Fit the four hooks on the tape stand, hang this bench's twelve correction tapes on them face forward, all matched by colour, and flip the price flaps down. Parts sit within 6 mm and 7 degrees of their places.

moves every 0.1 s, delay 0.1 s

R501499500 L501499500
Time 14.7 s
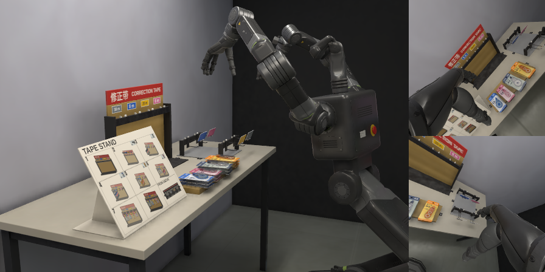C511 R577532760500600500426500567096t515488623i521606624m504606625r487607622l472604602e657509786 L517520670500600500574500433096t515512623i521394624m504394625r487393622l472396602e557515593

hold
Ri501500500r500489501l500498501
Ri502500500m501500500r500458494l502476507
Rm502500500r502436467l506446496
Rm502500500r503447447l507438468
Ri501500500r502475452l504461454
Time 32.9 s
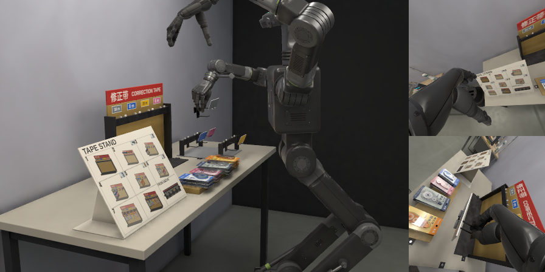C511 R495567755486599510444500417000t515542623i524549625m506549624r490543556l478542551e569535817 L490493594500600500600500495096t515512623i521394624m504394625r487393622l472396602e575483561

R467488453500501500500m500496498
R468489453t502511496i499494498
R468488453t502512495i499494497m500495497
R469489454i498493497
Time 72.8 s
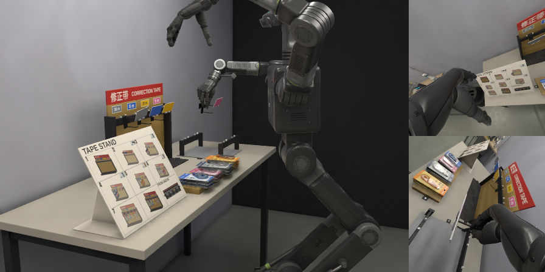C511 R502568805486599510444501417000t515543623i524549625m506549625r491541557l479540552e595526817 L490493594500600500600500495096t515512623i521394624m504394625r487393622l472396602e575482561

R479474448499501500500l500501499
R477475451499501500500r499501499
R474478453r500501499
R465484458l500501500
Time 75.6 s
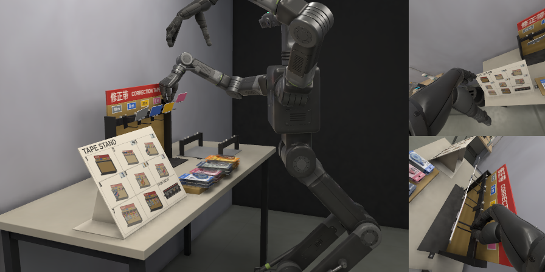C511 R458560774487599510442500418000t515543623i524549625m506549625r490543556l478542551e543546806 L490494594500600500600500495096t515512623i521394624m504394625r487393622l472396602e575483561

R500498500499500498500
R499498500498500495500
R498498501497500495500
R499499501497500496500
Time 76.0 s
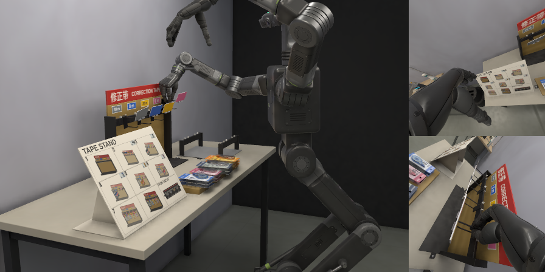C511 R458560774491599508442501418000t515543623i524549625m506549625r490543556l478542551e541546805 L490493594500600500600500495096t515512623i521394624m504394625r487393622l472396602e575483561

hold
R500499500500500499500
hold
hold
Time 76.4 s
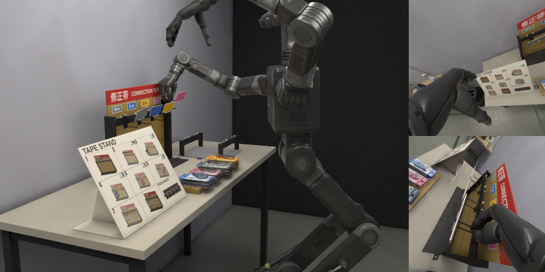C511 R458560774493600506442501418000t515543623i524549625m506549625r490543556l478542551e540546804 L490493594500600500600500495096t515512623i521394624m504394625r487393622l472396602e575483561

hold
hold
hold
R497503501500500501500
R495507502
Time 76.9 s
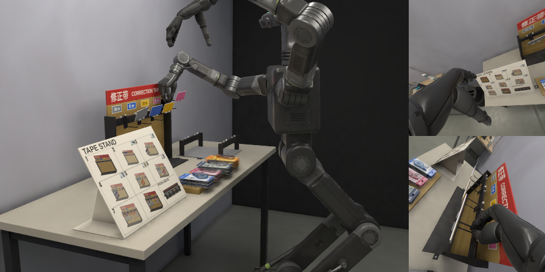C511 R458560774493600506442501418000t515543623i524549625m506549625r490543556l478542551e540546804 L490493594500600500600500495096t515512623i521394624m504394625r487393622l472396602e575483561

R495511501500500501500
R497512500
R499513500
R501512501
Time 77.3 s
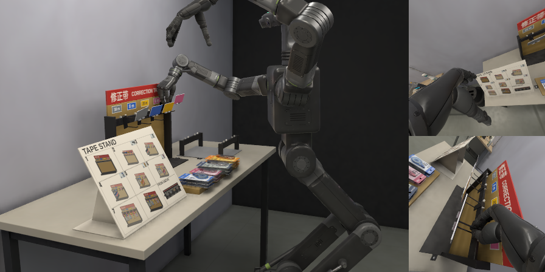C511 R456564775492600506442501418000t515543623i524549625m506549625r490543556l478542551e540548804 L490494594500600500600500495096t515512623i521394624m504394625r487393622l472396602e575483561

R501512500
R501511500
R501506502
R502500503t501508498i499498499m500499498r500499502l500499501
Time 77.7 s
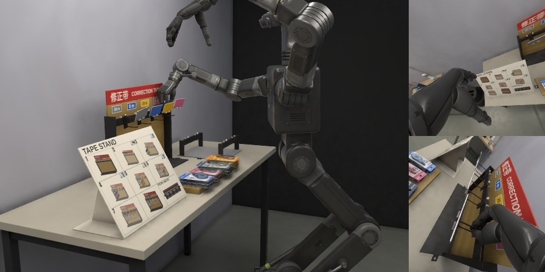C511 R456569775492600506442501418000t515543623i524549625m506549625r490543556l478542551e542550805 L490493594500600500600500495096t515512623i521394624m504394625r487393622l472396602e575483561

Rt500501500i500501500m500502500r500499504l501498504
R501498501t500497501i500503500m500503500l500499503
Rt500490501i500507500m500508500r500499507l501498504
Rt500487500i500510500m500511500r500499505l500499504
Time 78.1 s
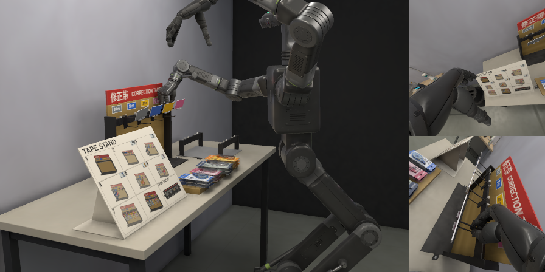C511 R457569776492600506442501418000t515542624i524552625m506552625r490542559l478540554e542550805 L490494594500600500600500495096t515512623i521394624m504394625r487393622l472396602e575483561

Rt500491500i500510500m500511500r500499505l501499504
Rm500506500
Rm500502500l501500502
R500498500r500500501
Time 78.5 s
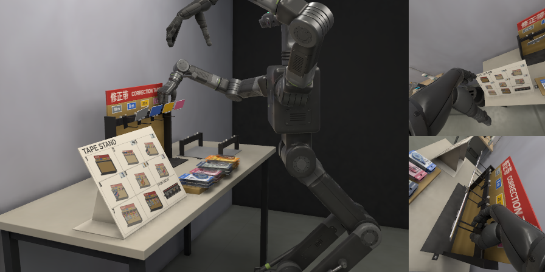C511 R457569776492600506442500418016t515531624i524562625m506563625r490540565l479539558e542550805 L490493594500600500600500495096t515512623i521394624m504394625r487393622l472396602e575483561

R500489500l500500501
R501477499t500497500i499503500m500503500
R504464500500498501500t500491500i499509500m500510500
R510459501501496501500t500486500i500514500m500514500
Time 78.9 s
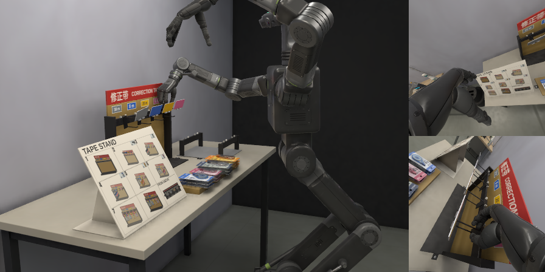C511 R457563776492599506442500418020t515530624i524564625m506564625r490541566l479539559e540547804 L490493594500600500600500495096t515512623i521394624m504394625r487393622l472396602e575483561

R521463503501491501500t500483500i500517500m500517500
R530472505500488501500t500484500i500515500m500514500
R527483505500489500500
R519490504500492500500
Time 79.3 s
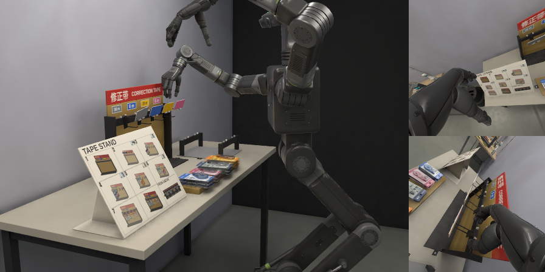C511 R466550777489599506453500412057t515511624i524583625m506583625r490541566l479539560e543543807 L490494594500600500600500495096t515512623i521394624m504394625r487393622l472396602e575483561

R511496502500495500500e506496504
R506498501
hold
hold
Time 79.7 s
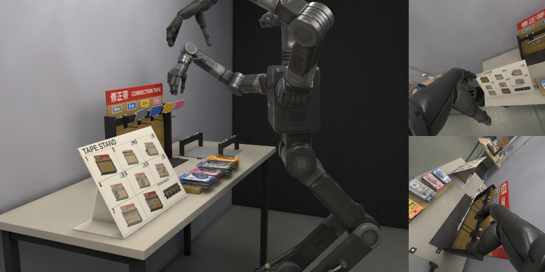C511 R470548778489599505459500409063t515508624i523585625m506585625r490541566l479539560e545542808 L490493594500600500600500495096t515512623i521394624m504394625r487393622l472396602e575483561

hold
hold
R500499500
R500499500500499500500
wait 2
R495498488500501500500t500505500i500497500m500497500
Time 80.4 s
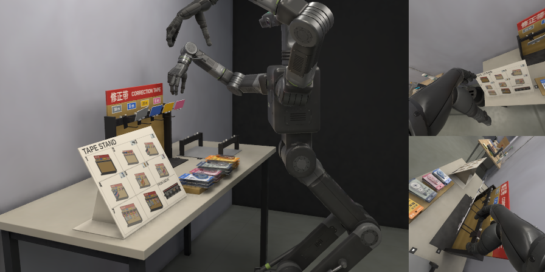C511 R470548778489599505459500409063t515508624i523585625m506585625r490541566l479539560e545542808 L490493594500600500600500495096t515512623i521394624m504394625r487393622l472396602e575483561

R488497475500502500500t500510500i500491500m500492500
R481497461501503501500t500513500i500488500m500488500
R477496453501504501500t500512500i500488500m500488500
R475496448501504502500t500510500i500488500m500488500
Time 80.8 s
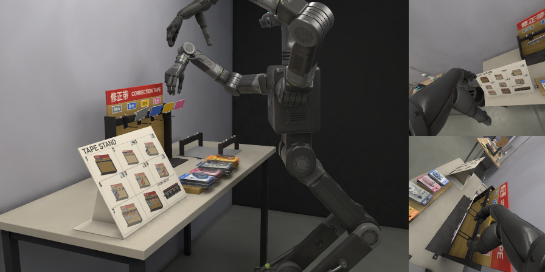C511 R464548767488599506457500410043t515518624i524576625m506576625r490541566l479539560e536542803 L490493594500600500600500495096t515512623i521394624m504394625r487393622l472396602e575483561

R475496447501505502500t500509500i500489500m500489500
R475495447501505502500t500508500i500495500m500495500
R476496449500504502500t500503500i500496500m500496500e471491473
R476496449500504502500t500503500
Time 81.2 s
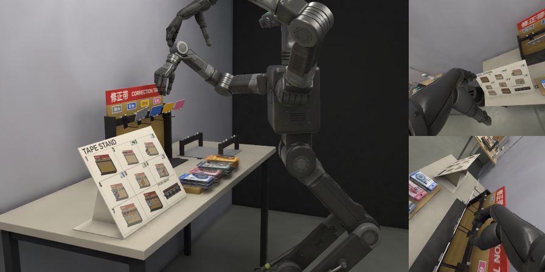C511 R454546746487599508451501413022t515528624i524565625m506565625r490541566l479539560e524540792 L490494594500600500600500495096t515512623i521394624m504394625r487393622l472396602e575483561

R475497450500504502500t500502499i500497499m500498499
R473500450500503501500t500501500i500499500m500499500
R471504451500502501500t500503500i500498500m500498500
R470509453500502501500t500507498i500497499m500497499r500500498l500500498
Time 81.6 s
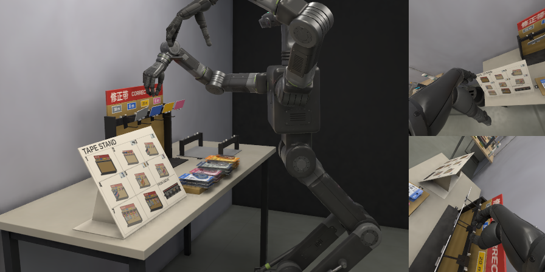C511 R443546725487599509447501415018t515530624i524563625m506563625r490541566l479539560e513537777 L490494593500600500600500495096t515512623i521394624m504394625r487393622l472396602e575483561

R469512455t499500500i500501500m500501500r500499500l501500500
R468515458m500501500r500500501
R468515460500500501500t500496501m500502501r500500501l500500501
R476512470
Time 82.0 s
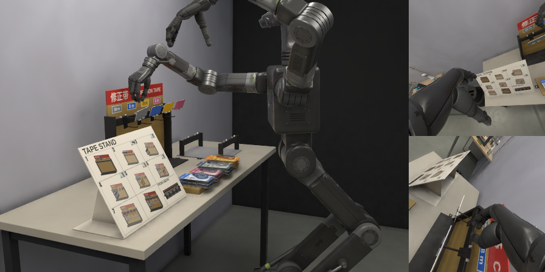C511 R429551706487599509445501416016t515532624i524563625m506563625r490540566l479539559e505536758 L489494593500600500600500495096t515512623i521394624m504394625r487393622l472396602e575483561

R484508480
R491504491
R496502497
R499500500
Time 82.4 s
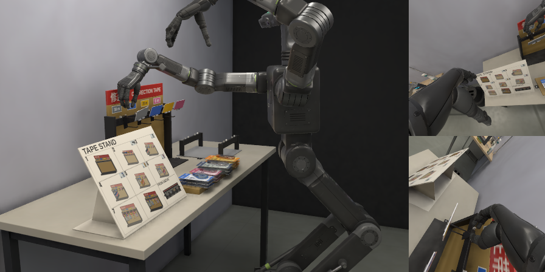C511 R423555698486599510445501416018t515531624i524563625m506563625r490540566l478539559e503534750 L489494593500600501600500495096t515512623i521394624m504394625r487393622l472396602e575483561

hold
hold
hold
hold
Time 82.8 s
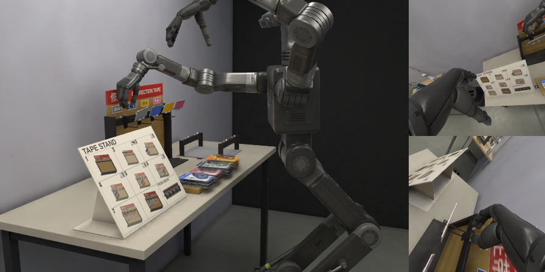C511 R422555698486599510445500416018t515531624i524563625m506563625r490540566l478539559e503535750 L489494593500600500600500495096t515512623i521394624m504394625r487393622l472396602e575483561

hold
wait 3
R502499502
hold
hold
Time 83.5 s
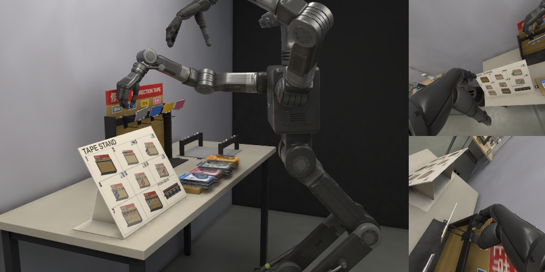C511 R422555698486599510445500416018t515531624i524563625m506563625r490540566l478539559e503535751 L489494593500600501600500495096t515512623i521394624m504394625r487393622l472396602e575483561

hold
R501506501
R501514501
R501524502500500501500
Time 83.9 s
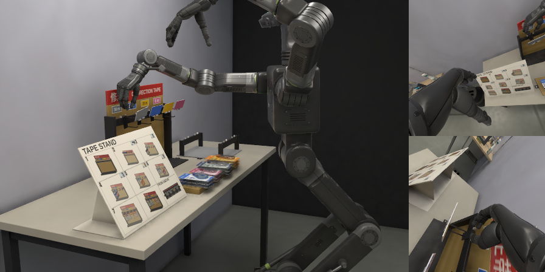C511 R422558698486599510445500416018t515531624i524563625m506563625r490540566l478539559e503537751 L489494593500600501600500495096t515512623i521394624m504394625r487393622l472396602e575483561

R501527502
R501525502
R501518501e502508504
R502509500
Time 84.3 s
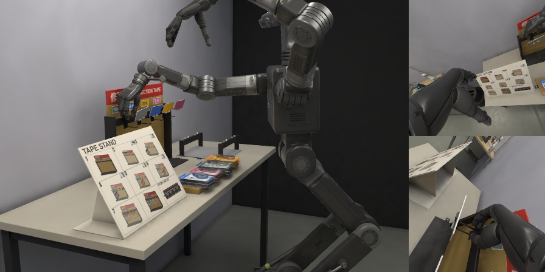C511 R422568699485598510445500416018t515531624i524563625m506563625r490540566l478539559e504543753 L489494593500600500600500495096t515512623i521394624m504394625r487393622l472396602e575483561

hold
R501500501
Rt500502500i500498500m500497500
Rt500504500i500496500m500495500
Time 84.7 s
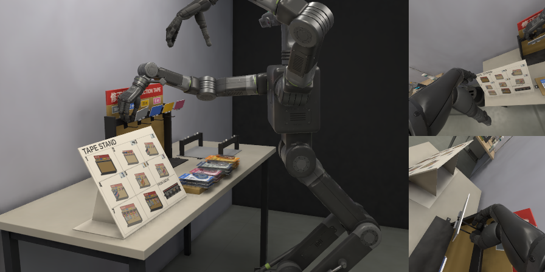C511 R422569699485598510445500416017t515531624i524563625m506563625r490540566l478539559e504543754 L489494593500600501600500495096t515512623i521394624m504394625r487393622l472396602e575482561

Ri500496500m500495500
Rt500504500i500495500m500495500
Rt500503500i500495500m500495500
Rt500503500i500495500m500495500
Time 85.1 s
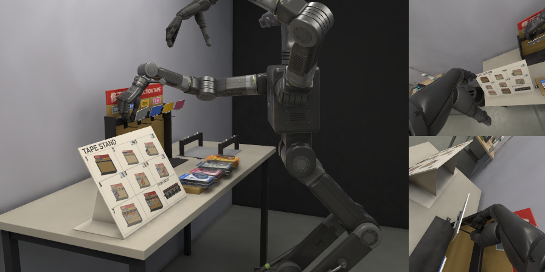C511 R422569699485598510445500416006t515536624i524557625m506556625r490540566l478539559e504543754 L489494593500600501600500495096t515512623i521394624m504394625r487393622l472396602e575482561

Rt500503500i500495500m500495500
Rt500503500i500495500m500496500
Rt499503500i500496500m500497500
R501500500t499504500
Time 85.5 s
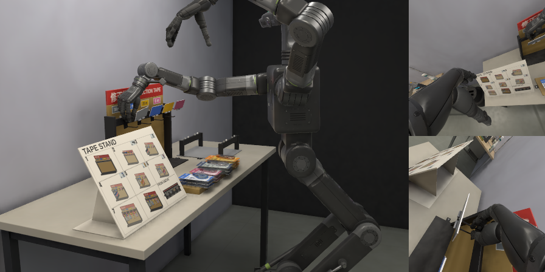C511 R422569699485598510445500416000t515539624i524552626m506551626r490540566l478539559e504543754 L489494593500600501600500495096t515512623i521394624m504394625r487393622l472396602e575482561

R501502499
R501501501t500501499i500498499m500499499
R502499503t501505498i499496499m500496498r500500499l500500499
R502497505t501511496i498494498m499494497r500500497l501500497
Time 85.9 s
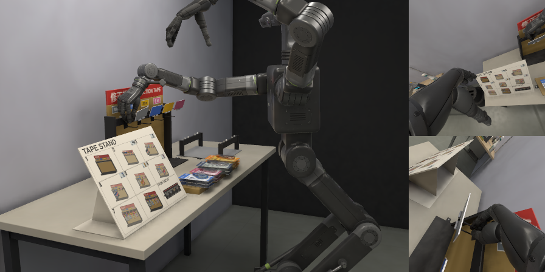C511 R422570699485598510445500416000t515540624i524550625m506550625r490540566l478539559e504543754 L489494593500600501600500495096t515512623i521394624m504394625r487393622l472396602e575482561

R503498504t501513496i498494498m499494497r500500498l501500498
R502499504t501507497i499499499m500499498
Rt500496500i501507501m501507500r500500501l500500501
Rt500489501i500511500m501512501r500500502l500500502
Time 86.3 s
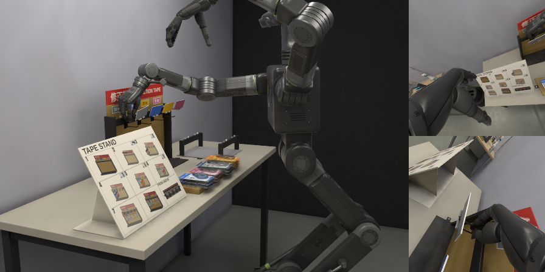C511 R423569699485598510445500416000t515543623i524552626m506552624r490540564l479539557e504544755 L489494593500600501600500495096t515512623i521394624m504394625r487393622l472396602e575482561

Rt500488502i501511501m500511501
Rt500491501i500507499
hold
hold
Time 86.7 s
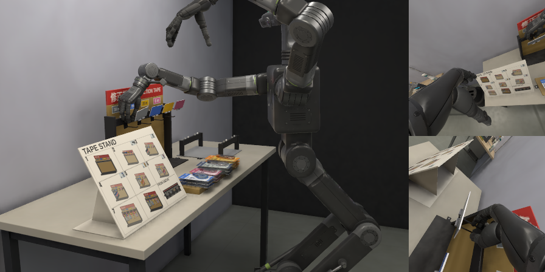C511 R423569700485598510445500416016t515531624i524562625m506562625r490540566l479539559e504544755 L489494593500600500600500495096t515512623i521394624m504394625r487393622l472396602e575482561

R501497500
R501488500
R502478500t500497500i500503500m500503500
R505466501500499500500t500492500i500509500m500509500
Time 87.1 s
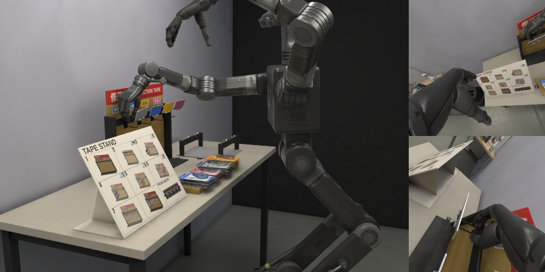C511 R423565699485598509445500416018t515530624i524563625m506563625r490540566l479539559e504541754 L489494593500600501600500495096t515512623i521394624m504394625r487393622l472396602e575482561

R509461502500497499500t500486500i500514501m500514500
R519462504499493498500t500483500i500517501m500517500
R528470506498490497500t500484500i500515500m500515500
R527481508498491497500
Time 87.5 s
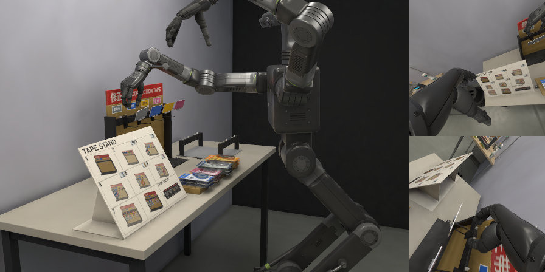C511 R430551700487599507453500412053t515513624i524581626m506581626r490540566l479539559e504536757 L489494593500600501600500495096t515512623i521394624m504394625r487393622l472396602e575482561

R520489506499493497500
R512494504
R507496501499498499500
hold
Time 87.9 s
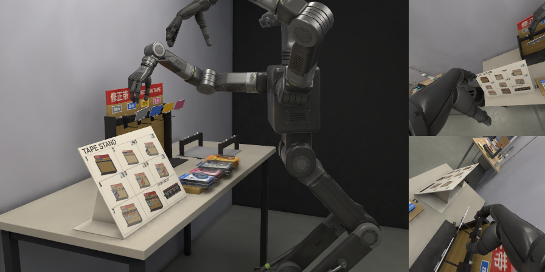C511 R435548701489599505459500409062t515508624i524585625m506585625r490540566l479539559e505536759 L489494593500600501600500495096t515512623i521394624m504394625r487393622l472396602e575482561

hold
hold
hold
hold
hold
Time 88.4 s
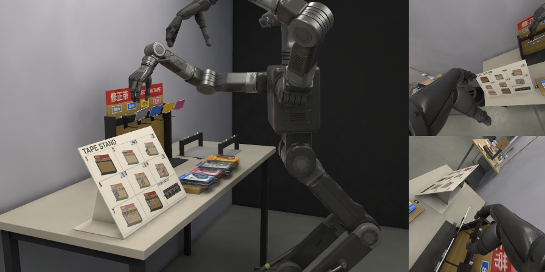C511 R435548701489599505459500409062t515508624i524585625m506585625r490540566l479539559e505536760 L489494593500600501600500495096t515512623i521394624m504394625r487393622l472396602e575482561

hold
R492503499501503501500t500507500i500494500m500494500
R483508497501506502500t500512500i500488500m500489500
R473516494502509503500t500513500i500488500m500488500
R470522493502511504500t500511500i500488500m500488500
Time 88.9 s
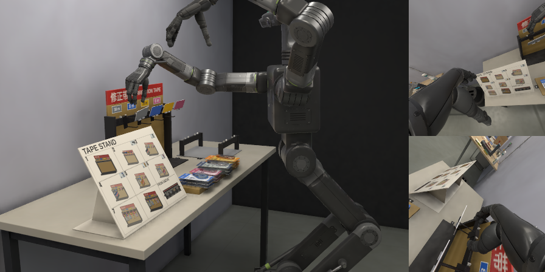C511 R429552700487599507452500412043t515518624i524575625m506576626r490540566l479539559e504535755 L489494593500600500600500495096t515512623i521394624m504394625r487393622l472396602e575482561

R478531495501508503500t500510500i500488500m500487500
R490536499500504502500t500509500i500495500m500494500e501517501
R498534502t500503500i500495500m500494500
R501524502t500504500i500497500
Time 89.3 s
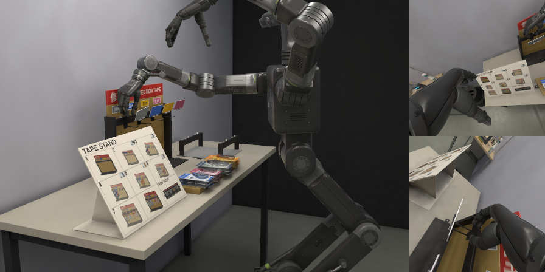C511 R422565699486599509446500416023t515528625i524566625m506565626r490540566l479539559e504541753 L489494593500600501600500495096t515512623i521394624m504394625r487393622l472396602e575482561

R502513501t500502499i499497500m500497499
R501504500t501508498i499496499m500495498r500500498l500500499
Rt500501500i500499500m500499500r500500501l500500501
Rt500500501i500498500m500498500r500500501
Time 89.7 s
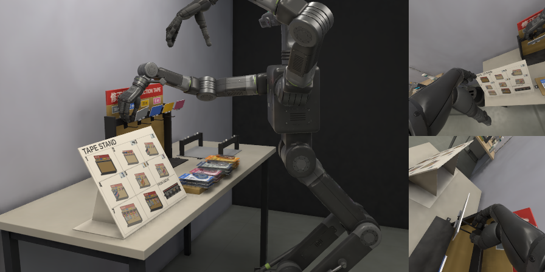C511 R422569699485598509446500416013t516533623i523562625m506561624r490540565l479539559e504543754 L489494593500600501600500495096t515512623i521394624m504394625r487393622l472396602e575482561

Rt499501501i500497501m500497501l500500501
Rt500504500i500496500m500495500
Rt500505500i500495500m500495500
Rt500505500i500494500m500495500
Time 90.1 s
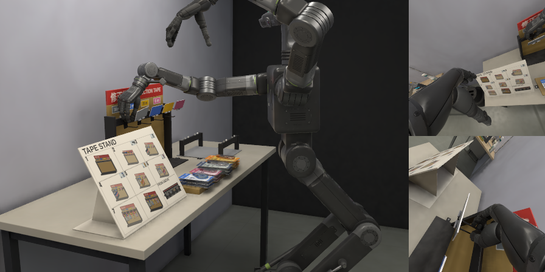C511 R422569699485598509446500416008t515534624i523558625m506557625r490540566l478539560e504543754 L489494593500600501600500495096t515512623i521394624m504394625r487393622l472396602e575482561

Rt500504500i500495500m500495500
Rt500505500i500494500m500495500
Rt500505500
Rt500505500
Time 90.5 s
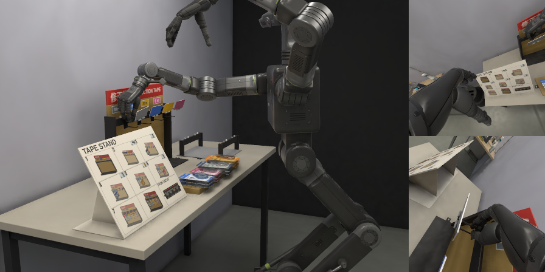C511 R422569699485598509446500416000t515540625i524552626m506551625r490540566l478539560e504543754 L489494593500600501600500495096t515512623i521394624m504394625r487393622l472396602e575482561

R500500499t500502499i500497499m500498499
R500501498t500506497i499495498m499496498r500500498l500500498
R500501498t501511495i498493497m499494497r500500497l501500497
Rt500505499i499498499m500498499
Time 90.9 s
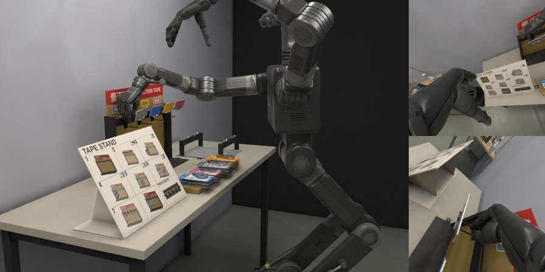C511 R422570698485598509446500416000t515542624i524549625m506550625r490540565l478539558e504543753 L489494593500600501600500495096t515512623i521394624m504394625r487393622l472396602e575482561

R501500500t500504499r500500497l501501497
Rt501508498i499496499m500497499r500500497
R501499501t502514495i498493497m499494497r500500497l500500498
Rr500500497l500500498
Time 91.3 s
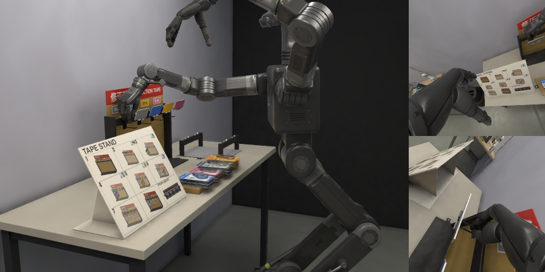C511 R422570698485598509446500416000t515542624i524550625m506550625r490540561l479540555e504543753 L489494593500600501600500495096t515512623i521394624m504394625r487393622l472396602e575482561

Ri498492497m499493497r500500497l500500498
Rl500501498
Rr500501498l500501498
hold
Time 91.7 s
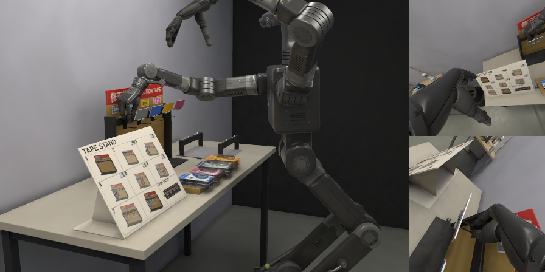C511 R422570698485598509446500416000t515543624i524549625m505549625r490541558l479540552e504543753 L489494593500600501600500495096t515512623i521394624m504394625r487393622l472396602e575482561

Rr500501498l500501498
hold
Rr499501499l500501499
R502499502
R503499504r499502499
R503499505
